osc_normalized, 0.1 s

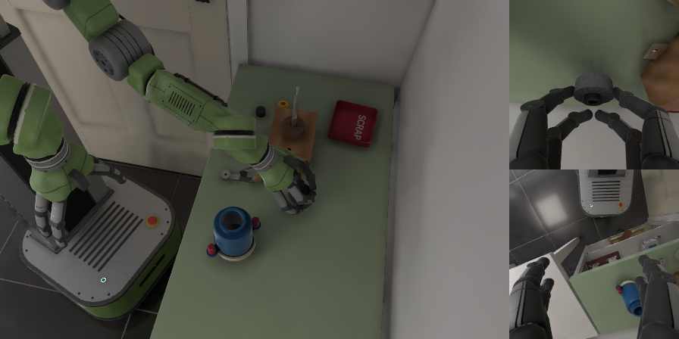R 373 -109 236, 0 0 -100, 0 100 0, 126, tips 18 -74 147, 18 74 147, -18 74 147, -18 -74 147. L 660 213 64, 55 27 -79, -44 90 1, 50, tips 18 32 146, 18 -34 146, -18 -9 141, -18 9 141. Base. Camera 824 -256 918, -29 45 -84, 85 53 0

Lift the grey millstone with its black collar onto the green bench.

[0.000, 0.000, 0.000, 0.000, 0.000, 0.000, -1.00, 0.000, 0.000, 0.000, 0.000, 0.000, 0.000, 0.000, 0.000, 0.000, 0.000, 0.000, 0.000, 0.001, -0.004, -0.060, 0.000, 0.000, 0.000, 0.44, 0.000, 0.000, 0.000, 0.000, 0.000, 0.000, 0.000, 0.000, 0.000, 0.000, 0.000, 0.000, 0.000, 0.000, 0.000]
